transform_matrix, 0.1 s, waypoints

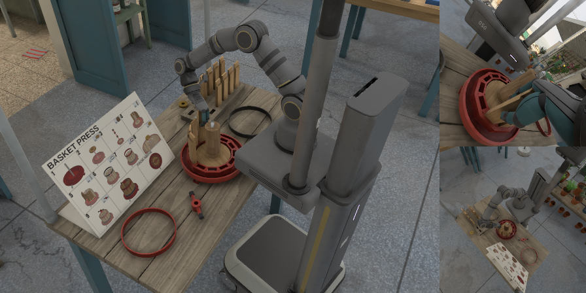R 390 123 130, -10 10 -99, -95 29 12, 10, tips 14 25 104, 18 48 106, 3 47 105. Base. Camera -434 886 1108, 49 -51 -70, -72 -69 0
matrix: -0.297 -0.950 -0.096 0.390 -0.952 0.287 0.102 0.123 -0.069 0.121 -0.990 0.130; gripper: 0.010; thumb: 0.014 0.025 0.104; index: 0.018 0.048 0.106; middle: 0.003 0.047 0.105
base: 0.000 0.000 0.000

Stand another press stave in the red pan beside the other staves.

matrix: -0.298 -0.954 -0.017 0.383 -0.954 0.298 0.036 0.130 -0.029 0.027 -0.999 0.124; gripper: 0.000; thumb: 0.014 0.030 0.103; index: 0.018 0.045 0.105; middle: 0.003 0.046 0.105
base: 0.000 -0.001 0.000
